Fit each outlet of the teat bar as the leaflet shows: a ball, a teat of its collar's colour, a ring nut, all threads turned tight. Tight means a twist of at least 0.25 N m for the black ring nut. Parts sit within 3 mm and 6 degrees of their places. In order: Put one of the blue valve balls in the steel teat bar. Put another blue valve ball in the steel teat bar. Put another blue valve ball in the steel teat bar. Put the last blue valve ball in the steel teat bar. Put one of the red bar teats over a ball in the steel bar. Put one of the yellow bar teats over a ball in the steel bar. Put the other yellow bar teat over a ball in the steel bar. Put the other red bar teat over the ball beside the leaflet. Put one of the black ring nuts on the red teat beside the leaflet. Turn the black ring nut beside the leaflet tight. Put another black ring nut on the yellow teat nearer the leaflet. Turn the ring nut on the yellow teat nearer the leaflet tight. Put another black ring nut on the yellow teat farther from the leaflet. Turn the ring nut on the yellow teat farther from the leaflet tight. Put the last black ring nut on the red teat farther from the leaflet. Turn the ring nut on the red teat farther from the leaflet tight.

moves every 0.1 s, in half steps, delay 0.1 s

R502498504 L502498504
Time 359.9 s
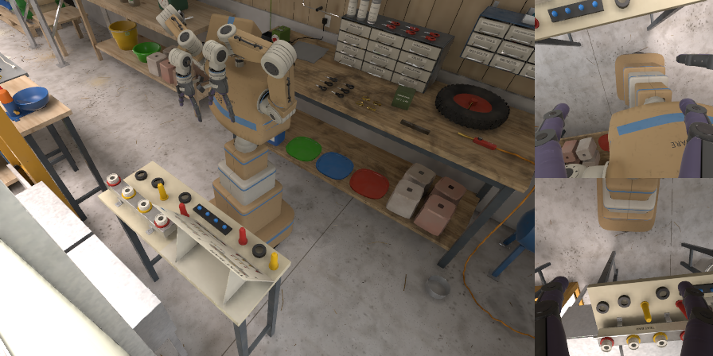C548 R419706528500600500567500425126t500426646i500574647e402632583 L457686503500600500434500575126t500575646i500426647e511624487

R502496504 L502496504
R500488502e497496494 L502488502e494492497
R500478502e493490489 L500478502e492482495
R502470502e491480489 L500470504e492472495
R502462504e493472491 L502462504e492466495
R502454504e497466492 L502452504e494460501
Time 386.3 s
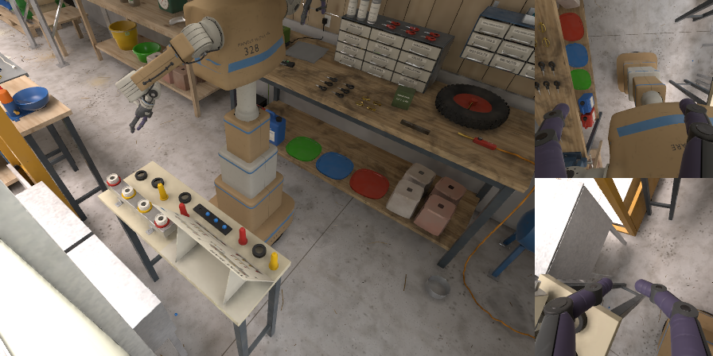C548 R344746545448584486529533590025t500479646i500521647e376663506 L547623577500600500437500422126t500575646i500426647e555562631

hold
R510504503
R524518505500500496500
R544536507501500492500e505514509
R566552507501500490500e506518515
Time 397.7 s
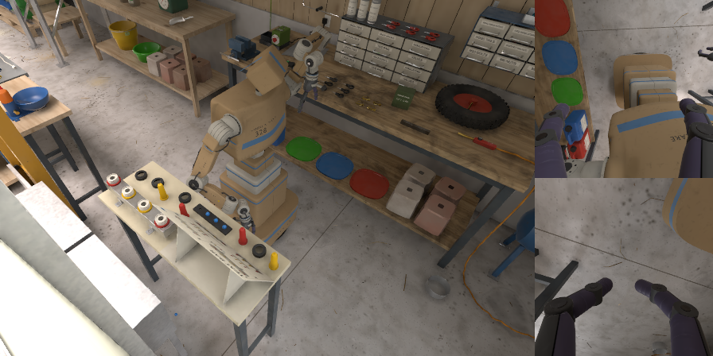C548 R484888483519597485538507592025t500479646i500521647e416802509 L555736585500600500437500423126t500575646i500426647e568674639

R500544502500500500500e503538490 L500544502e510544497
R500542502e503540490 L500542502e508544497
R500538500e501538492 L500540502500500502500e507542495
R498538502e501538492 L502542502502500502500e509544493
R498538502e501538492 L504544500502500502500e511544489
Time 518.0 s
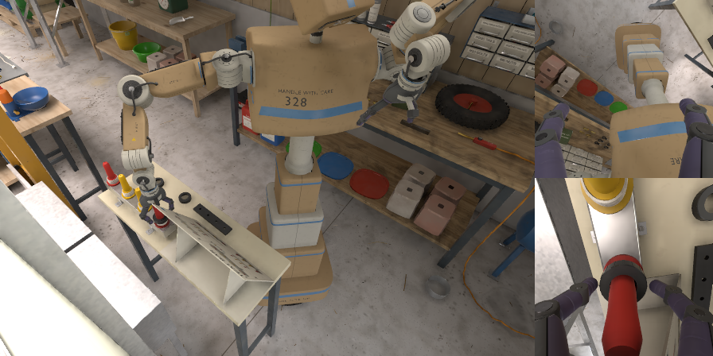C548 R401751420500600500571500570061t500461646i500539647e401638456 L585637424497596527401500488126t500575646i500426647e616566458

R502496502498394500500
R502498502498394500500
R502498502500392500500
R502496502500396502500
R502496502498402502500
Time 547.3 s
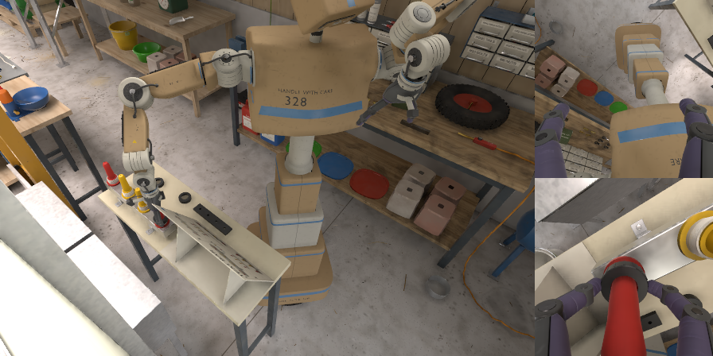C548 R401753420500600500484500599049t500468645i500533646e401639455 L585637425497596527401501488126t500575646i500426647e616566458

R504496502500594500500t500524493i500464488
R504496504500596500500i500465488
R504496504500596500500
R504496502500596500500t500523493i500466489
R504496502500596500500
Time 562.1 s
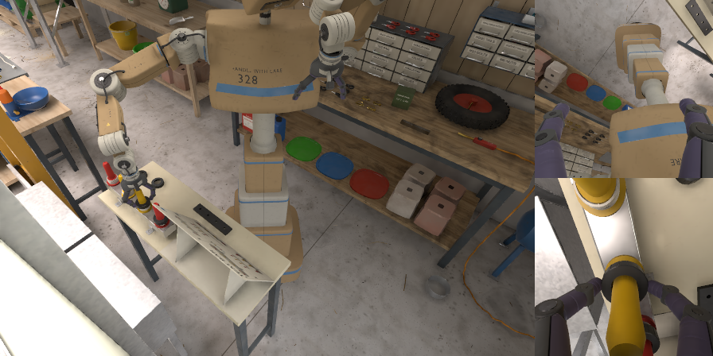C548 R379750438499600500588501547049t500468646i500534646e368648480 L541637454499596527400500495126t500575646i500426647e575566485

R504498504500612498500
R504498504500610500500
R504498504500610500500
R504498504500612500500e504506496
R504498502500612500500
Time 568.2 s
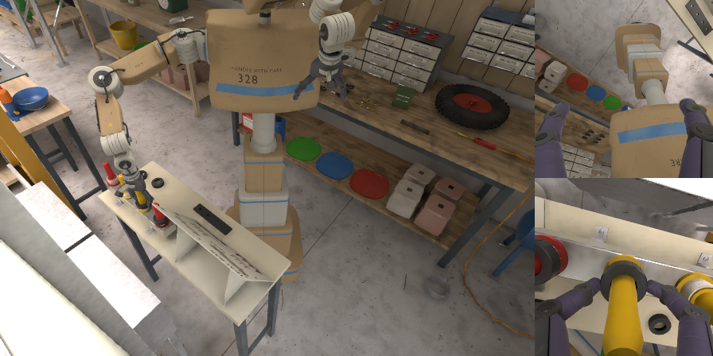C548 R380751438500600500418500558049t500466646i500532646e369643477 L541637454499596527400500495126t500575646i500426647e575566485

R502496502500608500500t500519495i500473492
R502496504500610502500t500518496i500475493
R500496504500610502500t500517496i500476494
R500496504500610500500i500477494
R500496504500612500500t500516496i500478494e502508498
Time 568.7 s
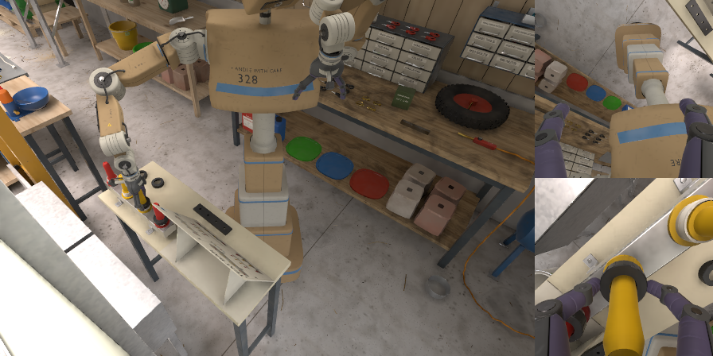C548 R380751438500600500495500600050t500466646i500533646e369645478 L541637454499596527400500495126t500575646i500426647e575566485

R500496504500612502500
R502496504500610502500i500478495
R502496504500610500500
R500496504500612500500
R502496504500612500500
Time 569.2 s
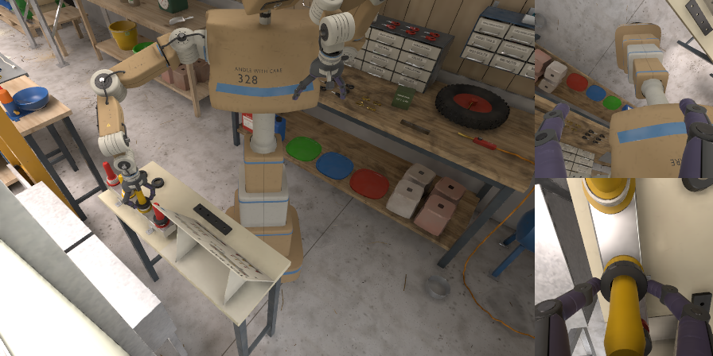C548 R380751438500600500588500548050t500466646i500533646e369648480 L541637454499596527400501495126t500575646i500426647e575566485

R502498504500614500500
R501498506500612500500e502506498
R501496506500610500500
R502496504500612500500
R504498504502610500500t500515497i500478494
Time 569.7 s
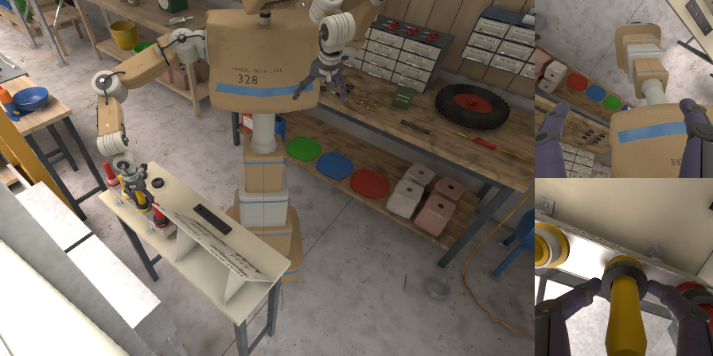C548 R379751438501600500585499448050t500467646i500533647e368650481 L541637454499596527400500495126t500575646i500426647e575566485

R504498504502610500500t500514497
R504496504500612500500
R504496504500612500500
R504498504500612500500
R504498504500612500500
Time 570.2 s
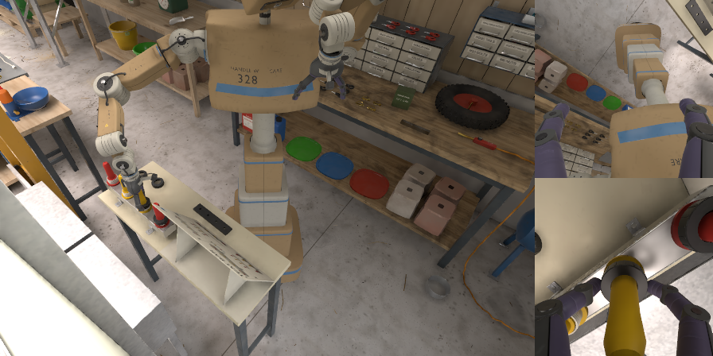C548 R379751438501600500500500400050t500467646i500533646e369653483 L541637454499596527400500495126t500575646i500426647e575566485

R504496504500612500500e504506496
R504496502502604500500
R504496502500566500500
hold
R502496502500504500500
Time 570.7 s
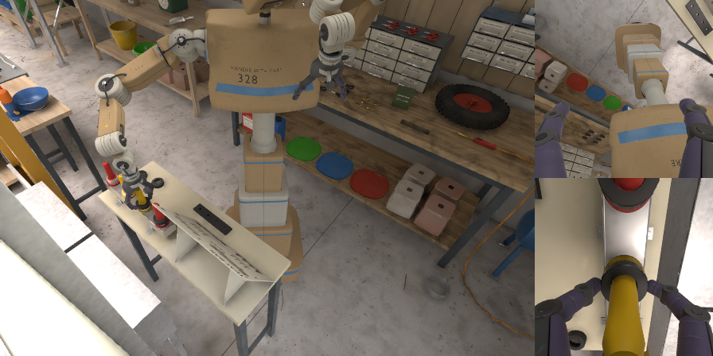C548 R379751438500600500435500424050t500467646i500533646e369654484 L541637454499596527400500495126t500575646i500426647e575566485

hold
hold
R504496502500498500500t500511498i500484497
Rt500504499i500494499
R504496502500494500500t500499500i500501500
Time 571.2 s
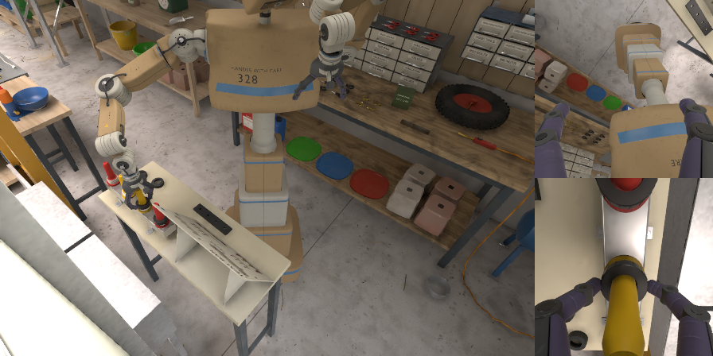C548 R379751438500600500435500424051t500466646i500534646e369654483 L541637454499596527400500495126t500575646i500426647e575566485

R502496502500482500500t500497500i500503500
R502496502500446500500t500496500i500503500
R502496502500410500500
R502498502500392500500i500502500
R502496502500390500500t500499500
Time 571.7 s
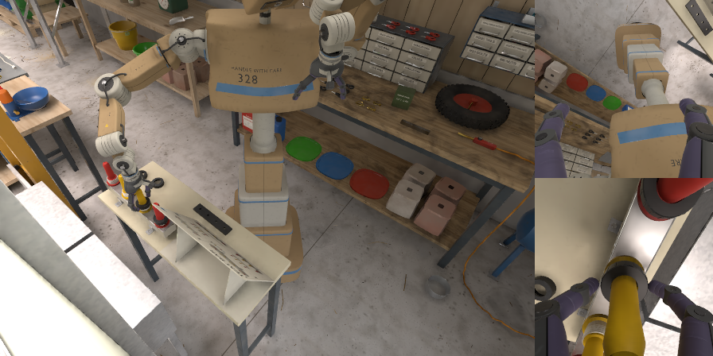C548 R380751438500600500478500403058t500462646i500537646e369654483 L542637454499596527400500495126t500575646i500426647e575566485

R502496504500388500500
R502496502500390500500
R502496502500390500500
R502496502500388500500
R502496504500388500500
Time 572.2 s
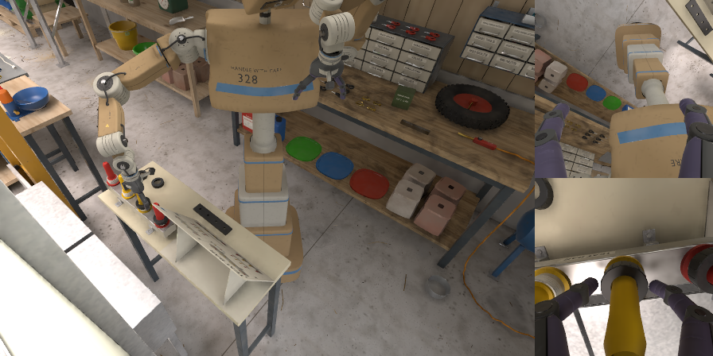C548 R379751438500600500579500438060t500461646i500538646e369651481 L541637454499596527400500495126t500575646i500426647e575566485

R504496502500388500500e501488488
R502496502500388500500
R502496502500390500500
R502496502500392500500
R502496502498390500500
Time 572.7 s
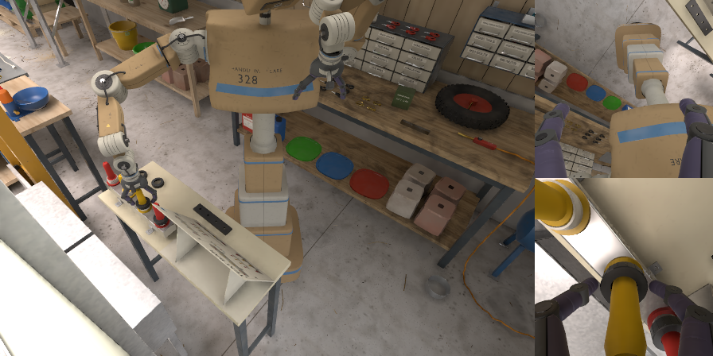C548 R380751438500600501596500527060t500461646i500538646e369649480 L541637454499596527400500495126t500575646i500426647e575566485

R502496502498390500500
R502496504500390500500
R504496502500388500500
R504496502500388500500e506490485
R502498502500390502500
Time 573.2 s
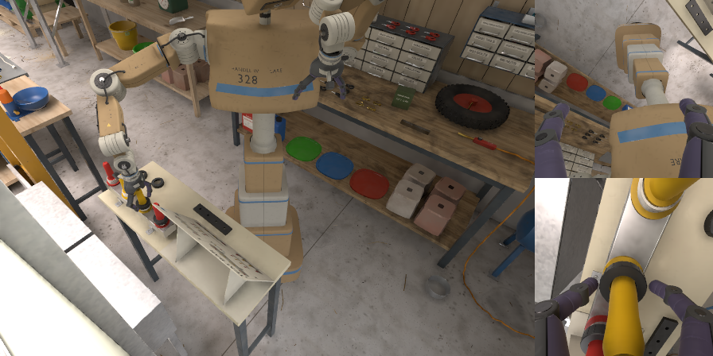C548 R380751438500600501518499598060t500461646i500538646e369646478 L541637454499596527400500495126t500575646i500426647e575566485

R502496502498388500500
R502496504500390500500
R502496502500390500500
R502496502500388500500
R502496502498396500500
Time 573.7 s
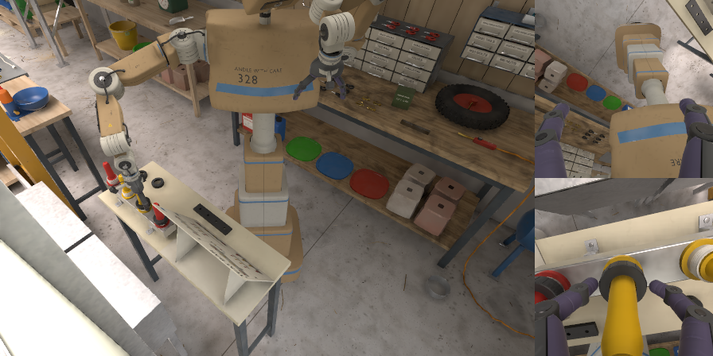C548 R379751438500600500424500566060t500461646i500538646e369644477 L541637454499596527400500495126t500575646i500426647e575566485

R504496502498436500500
R502496502500476500500
hold
hold
R504496502500502500500t500505500i500495500
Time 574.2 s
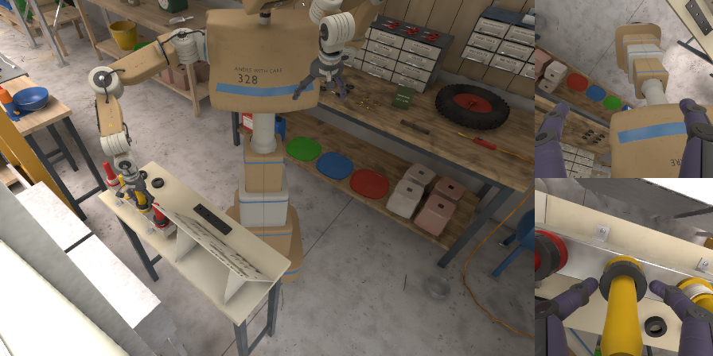C548 R379751438500600500409500541060t500461646i500538646e369643477 L541637454499596527400500495126t500575646i500426647e575566485

hold
R502496504500502500500t500505500i500495500
Rt500504499i500494499
R502498502500506500500t500514497i500480495
R502498502500518500500t500523494i500468490
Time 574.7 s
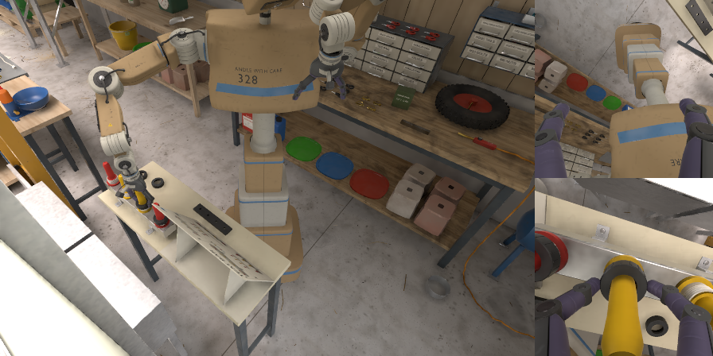C548 R380752438500600500410500544050t500466646i500533646e369643477 L541637454499596527400500495126t500575646i500426647e575566485

R502496502500554502500i500469490
R502496502500590502500i500470491e502504498
R502496502500608500500t500519495i500474492
R502496502500610500500t500518496i500476494
R502496504500612500500t500516496i500478494
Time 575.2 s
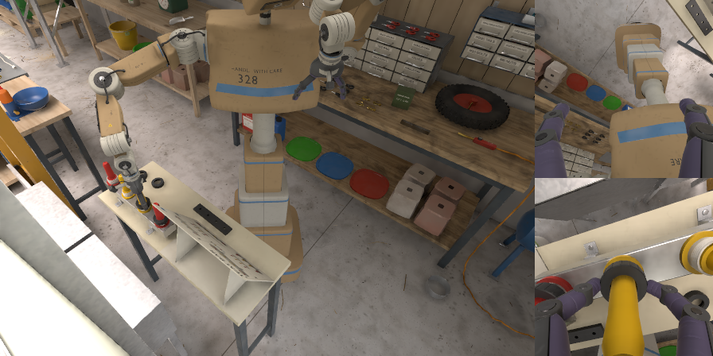C548 R380752438500600500456500590049t500467646i500532646e369644477 L541637454499596527400500495126t500575646i500426647e575566485

R502496504500612502500t500515497i500479495
R502498504500610502500i500480495
R502498504500610500500
R500496504500610500500t500514497i500481496
R500496504500612500500
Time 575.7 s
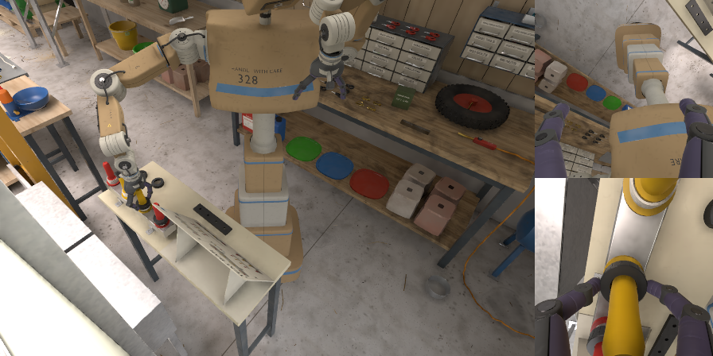C548 R380752438500600500554500584049t500466646i500532646e369647479 L542637454499596527400500495126t500575646i500426647e575566485

R502498504500612500500e504506496
R502498504500612500500
R502498504500610500500
R502496504500610500500
R502498504500610500500
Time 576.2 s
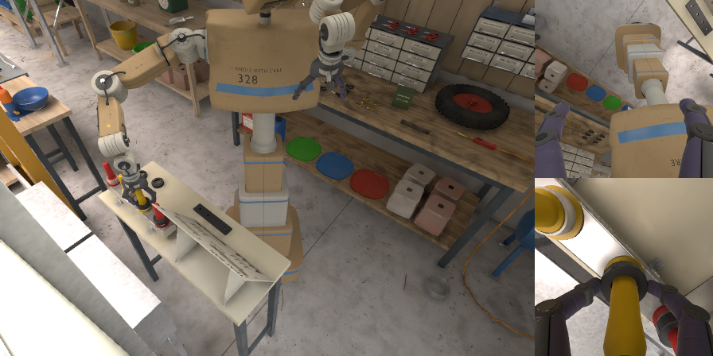C548 R379752438500600500599500486049t500467646i500533646e369650481 L541637454499596527400500495126t500575646i500426647e575566485

R502498504500610500500t500513497i500481495
R504496504500610500500i500481496
R504498504500612500500
R504498504500612498500
R504496504500612500500
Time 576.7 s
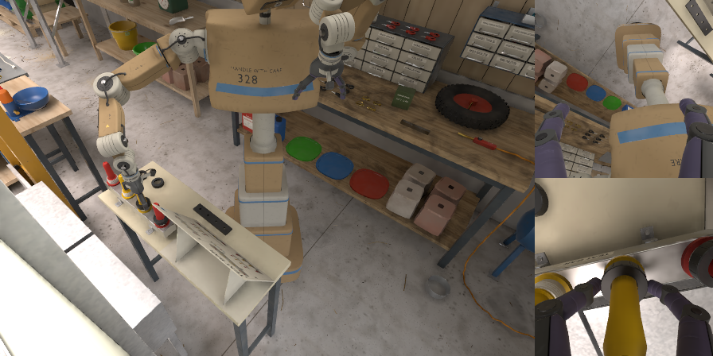C548 R379752438500600500540500409049t500467646i500533646e369653482 L541637454499596527400500495126t500575646i500426647e575566485

R504498504500612500500e502504498
R504498502500610500500
R504496502500612500500
R502498502500606500500t500511498i500482496
R502498502500566500500
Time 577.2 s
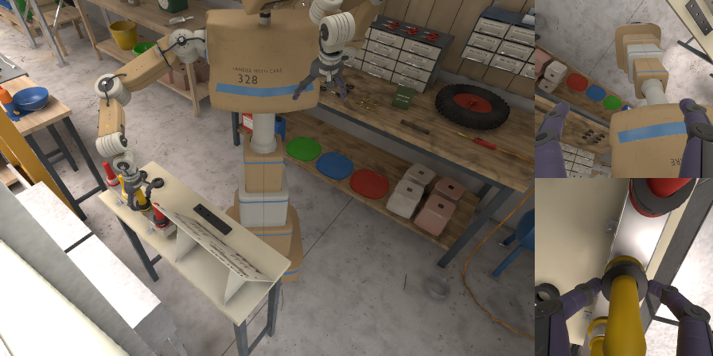C548 R379752438500600500444500417049t500467646i500533647e369654483 L541637454499596527400500495126t500575646i500426647e575566485

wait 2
R502496502500500500500
hold
Rt500509498i500486497
Rt500503499i500495499
R502496502500498500500t500499500i500501500
R502496502500494500500t500497500i500503500
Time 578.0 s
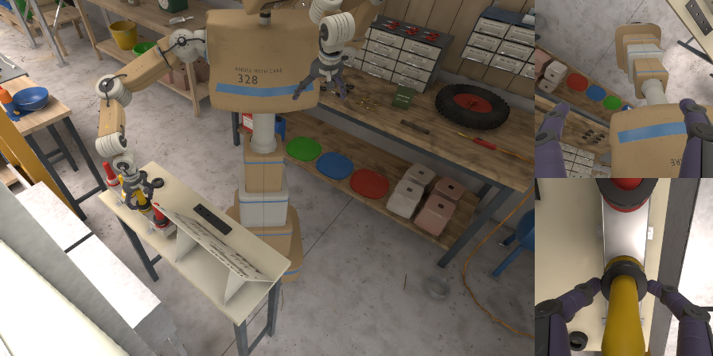C548 R379752438500600500435500424051t500466646i500534647e369655483 L541637454499596527400500495126t500575646i500426647e575566485

R504498502500482500500t500496500i500505500
R504498502500448500500
R502496502498412500500i500502500
R502496504500392500500t500499500
R502496502500390500500
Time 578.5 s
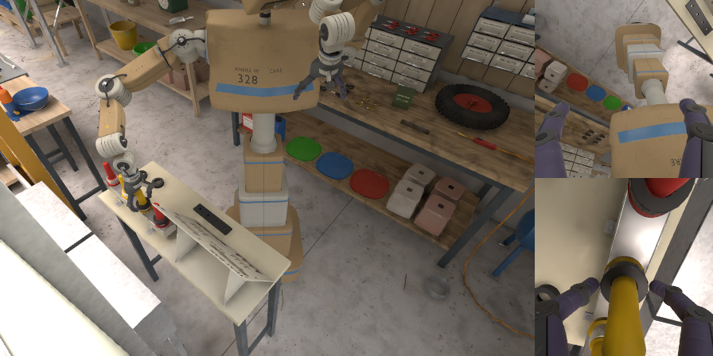C548 R379752438500600500468500405059t500462646i500538647e369654483 L541637454499596527400500495126t500575646i500426647e575566485

R502496502500390500500
R502496502500388500500
R504496502500390500500
R504496502500390500500
R502496504500390500500e501486488
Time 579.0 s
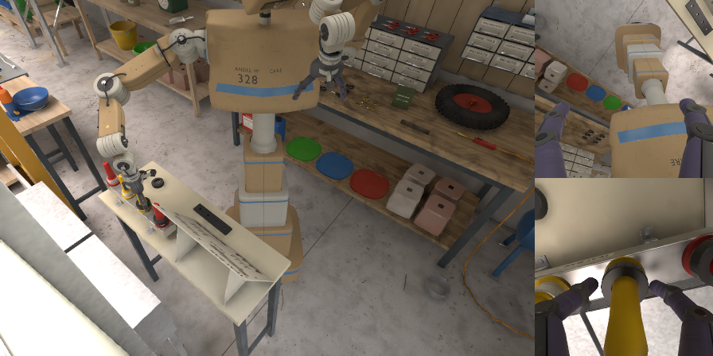C548 R380752438500600500571500430060t500462646i500538647e369652481 L541637454499596527400500495126t500575646i500426647e575566485

R502496502500390500500
R502496502500392500500
R502496502500388500500
R502496502498390500500
R502496502500392500500
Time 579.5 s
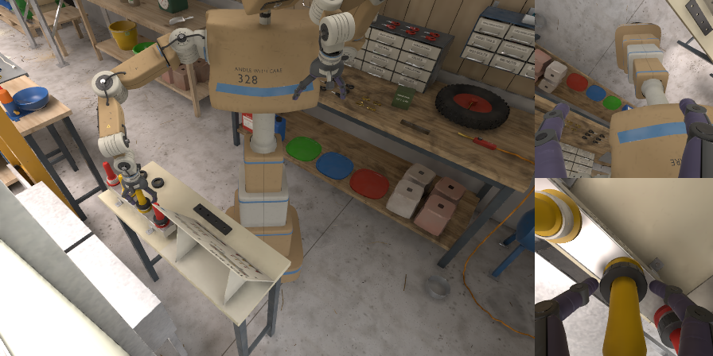C548 R380752438500600500597500524060t500462646i500538647e369649480 L541637454499596527400500495126t500575646i500426647e575566485

R502496502500390500500
R502496504500388500500
R502496502498390500500
R502496502498390500500
R502496502500388502500e506488485
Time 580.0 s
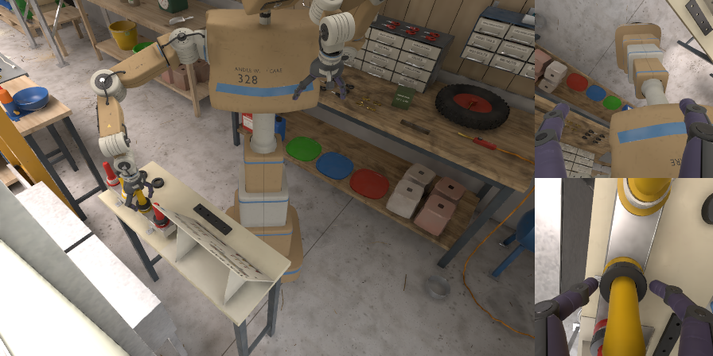C548 R379752438500600500530500595060t500462646i500538647e369647479 L541637454499596527400500495126t500575646i500426647e575566485

R502496502500392502500
R504496502500392500500
R504498502500390500500
R502498504500392500500
R502496502500398500500
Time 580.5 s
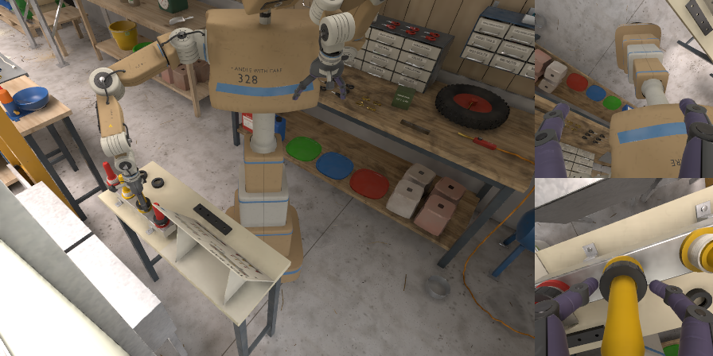C548 R379752438500600500435500576060t500462646i500538647e370644477 L541637454499596527400500495126t500575646i500426647e575566485

R502496504500434500500
hold
R502496502500496500500
hold
hold
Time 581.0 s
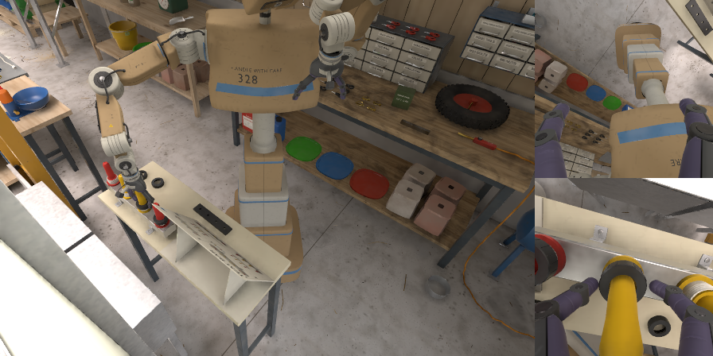C548 R379752438500600500411500545060t500462646i500538647e370643476 L541637454499596527400500495126t500575646i500426647e575566485

Rt500505500i500495500
R504496502500502500500
Rt500505500i500495500
R502496504500502500500t500499500i500495500
R502496504498508500500t500505499i500492499
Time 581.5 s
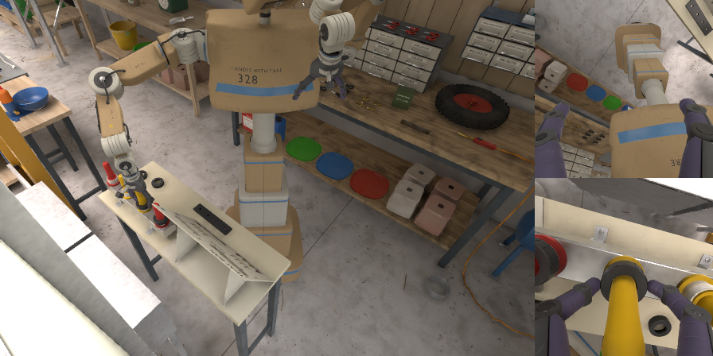C548 R380752438500600500411500546053t500465646i500534647e370643476 L541637454499596527400500495126t500575646i500426647e575566485

R502496502498518500500t500516496i500477494
R502498502500552500500t500527492i500465487
R502496502500586500500t500527492i500463486
R502496502500602500500t500527492
R502496502500606500500t500526492i500464487
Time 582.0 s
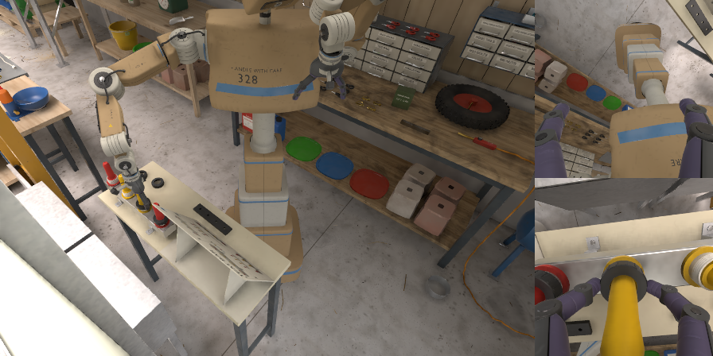C548 R380752438500600500449500586048t500467645i500532646e369645477 L542637454499596527400500495126t500575646i500426647e575566485

R502496504500606500500t500525493i500465488
R502496504500608500500t500524493i500466488e502506496
R502496504500608500500
R502496504502608500500t500523493i500467489
R500496504502606500500
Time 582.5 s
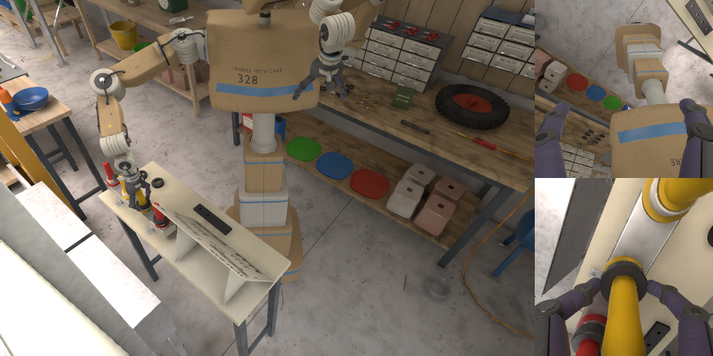C548 R380752438500600500544500590049t500467645i500532646e369647479 L541637454499596527400500495126t500575646i500426647e575566485

R502496504500608502500
R502496504500608502500
R502496504500608500500
R502496504500606500500
R502496504500608500500
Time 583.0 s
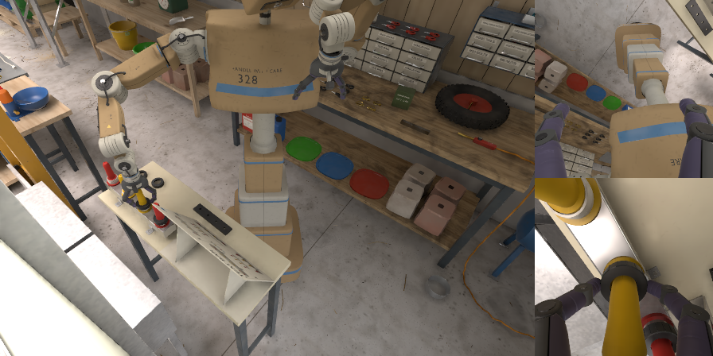C548 R380752438500600500597500523049t500467645i500532646e369649480 L541637454499596527400500495126t500575646i500426647e575566485

R502496504500608500500
R502496504500606500500
R502496504500606500500e504508496
R502496504500608500500
R504496504500608500500
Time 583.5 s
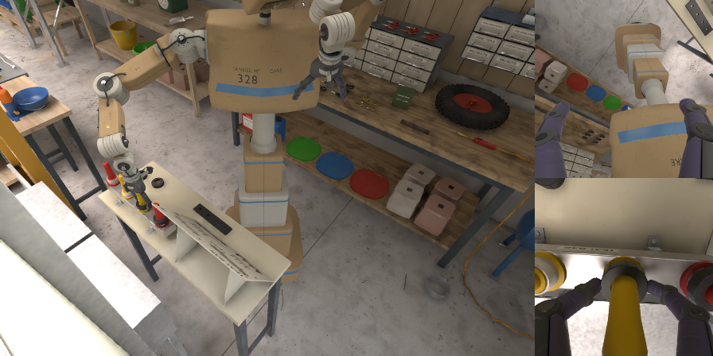C548 R379753438500600500572500431049t500467645i500533646e369652481 L541637454499596527400500495126t500575646i500426647e575566485

R504496504500606500500
R504496504500606500500
R504496504500604500500
R504496504500606500500
R504496504500604500500e502504500
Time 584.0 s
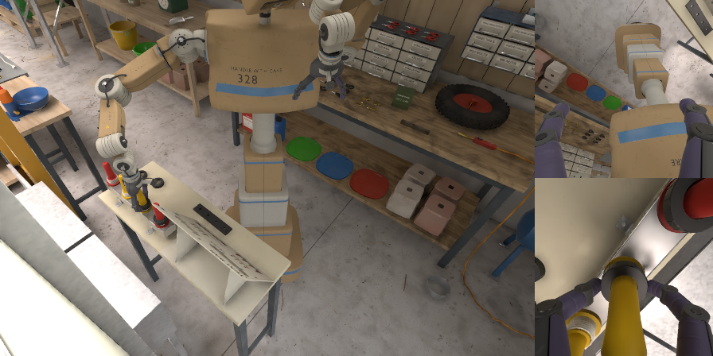C548 R379753438500600500473500404049t500467645i500533646e369655483 L541637454499596527400500495126t500575646i500426647e575566485

R506496503500580500500
R504496502500554500500
R502496502500528500500
R500496502500512500500
hold
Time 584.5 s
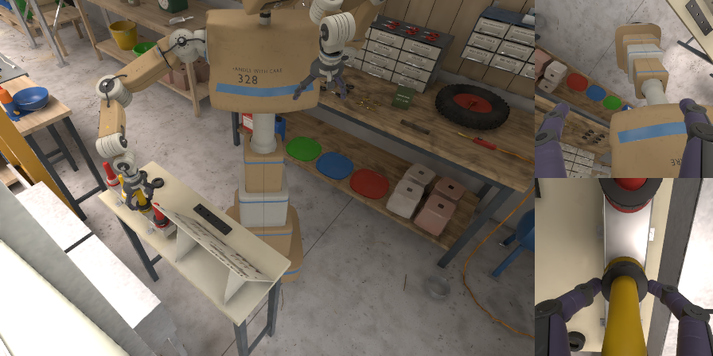C548 R380753438500600500437500422049t500467645i500533647e369655483 L542637454499596527400500495126t500575646i500426647e575566485

hold
R502496502t500517496i500474492
R502496502500504500500t500506499i500491498
Rt500499500i500501500
R504494500500500500500t500497500i500503500
R504482500500484500500t500495500i500505500
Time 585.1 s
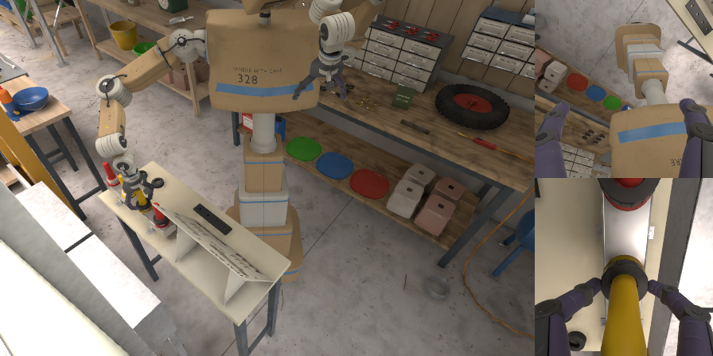C548 R379753438500600500436500423052t500466645i500535647e369655483 L541637454499596527400500495126t500575646i500426647e575566485

R504466502500468500500t500493500i500507500
R502438504500454500500i500505500
R502414504500442500500
R502404502500438500500
R504410504500438500500t500500501e486448500
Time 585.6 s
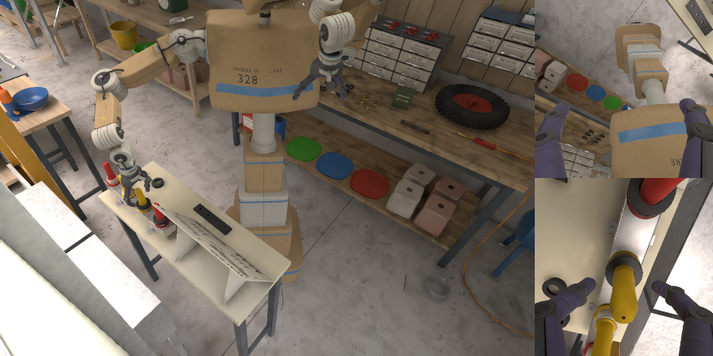C548 R379741438500600500464500407066t500458645i500541647e366649485 L541637454499596527400501495126t500575646i500426647e575566485

R508434517500438500500e485450506
R514466536502440500500
R522502559502438500500
R526532577502440500500
R525548587500440498500
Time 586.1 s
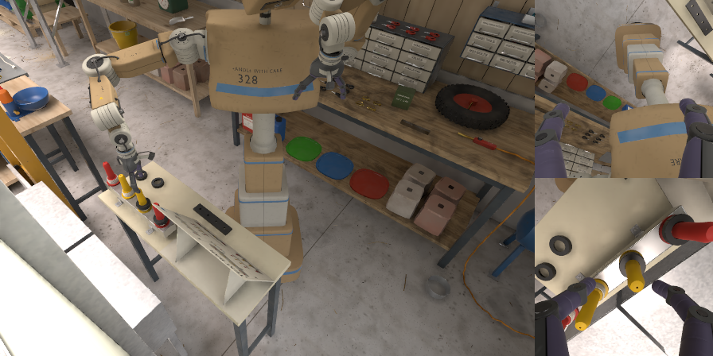C548 R382728445500600500521500402066t500458646i500541647e362639490 L542637454499596527400500495126t500575646i500426647e575566485

R518554589500440498500
R506558591500438500500
R494558592500438500500
R482558589500438498500
R473558584500440498500
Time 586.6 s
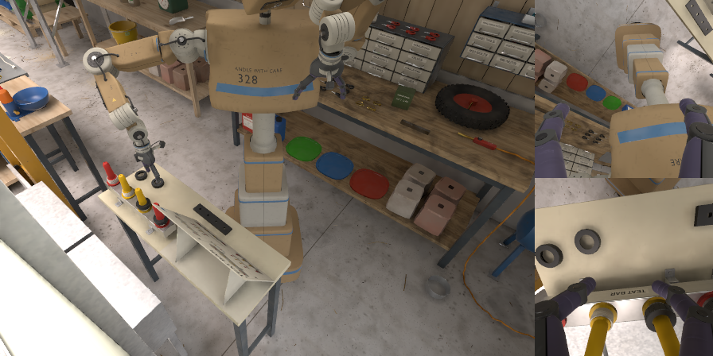C548 R384745471500600501574500433066t500459646i500541647e358638502 L541637454499596527400500495126t500575646i500426647e575566485

R470560573498440500500
R473562559498438500500
R483558540498438500500
R491550525498438500500
R499534512500450500500
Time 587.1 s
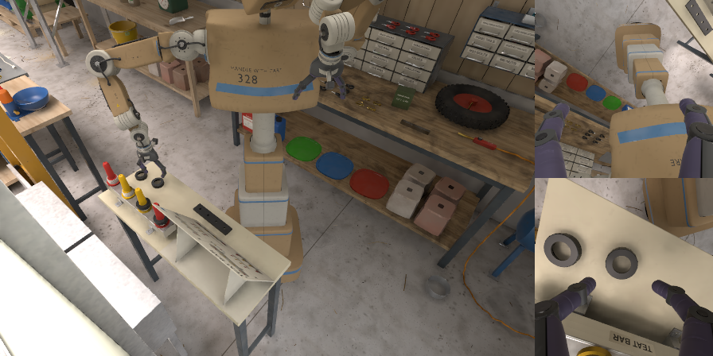C548 R377761485500600501598500478066t500459646i500541647e358641505 L541637454499596527400500495126t500575646i500426647e575566485

R501522506500464502500
R502508502500482502500
R502500502
hold
hold
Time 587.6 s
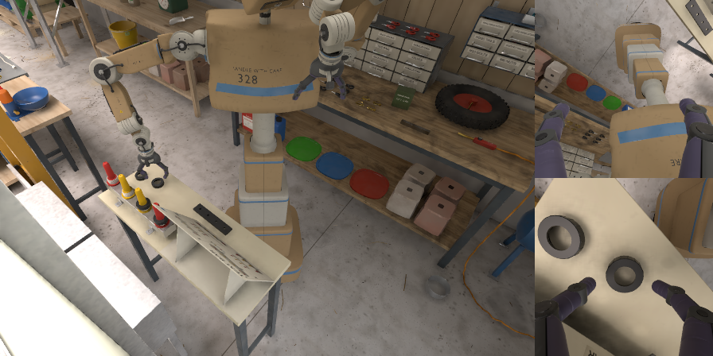C548 R377767487500600501600500505066t500459646i500541647e359646503 L541637454499596527400500495126t500575646i500426647e575566485

R504508498
R504520496498500500500
R504528498
R502530502
R504524502500500500500
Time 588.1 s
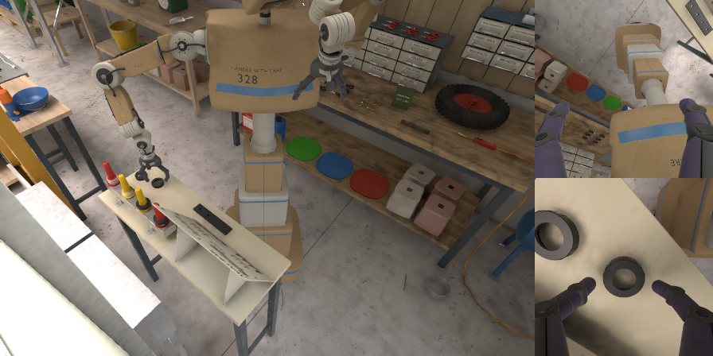C548 R377773486500600500600500505066t500459646i500541647e361651502 L541637454499596527400500495126t500575646i500426647e574566485

R502514502
R502504502
hold
hold
hold
Rt500510500i500490500
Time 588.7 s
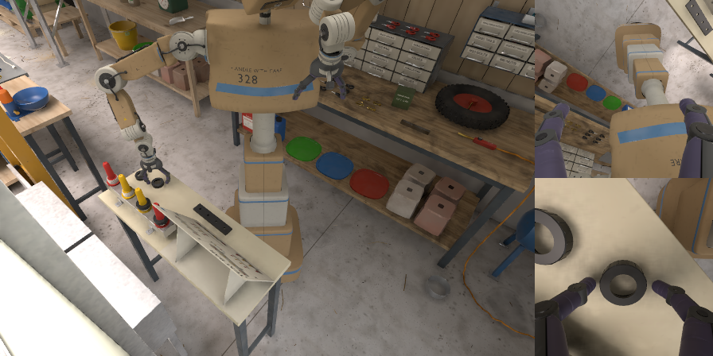C548 R377775486500600500600500505066t500459646i500541647e362653501 L541637454499596527400500495126t500575646i500426647e575566485

Rt500507499i500490499
Rt500503500i500496500
Rt500502500i500497500
Rt500513498i500484497
R502494502500496500500t500522494i500470491
R502484502500478500500t500524492i500466488
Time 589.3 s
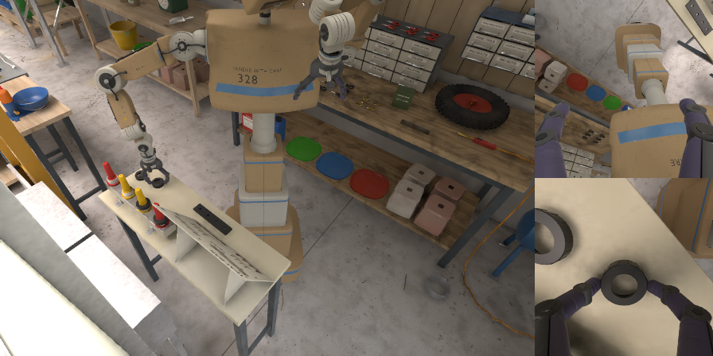C548 R377775486500600500600500505051t500466646i500534646e362653501 L541637454499596527400500495126t500575646i500426647e574566485

R502468502500458500500t500520494i500471491
R500442500500442500500t500518495i500473492
R500418498500432500500t500516496i500475494
R497400494500424500500t500515497i500477495
R493396489500424500500t500514497i500478495
